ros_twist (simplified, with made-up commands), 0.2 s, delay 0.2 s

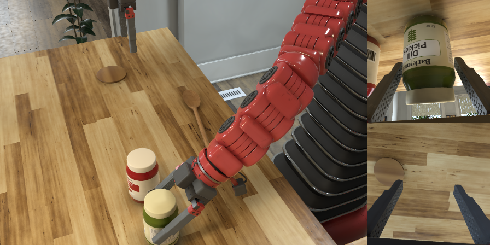R 713 -43 176, 0 0 -100, 0 100 0, 80. L 806 448 61, 69 -9 -72, 13 99 0, 80. Camera 927 919 703, -28 -72 -64, -93 36 -1

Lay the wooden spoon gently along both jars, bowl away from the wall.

right_twist: {linear: {x: 0.000, y: 0.000, z: 0.000}, angular: {x: 0.00, y: 0.00, z: 0.00}}
right_gripper: {position: 0.080}
left_twist: {linear: {x: 0.000, y: 0.000, z: 0.000}, angular: {x: 0.00, y: 0.00, z: 0.00}}
left_gripper: {position: 0.080}
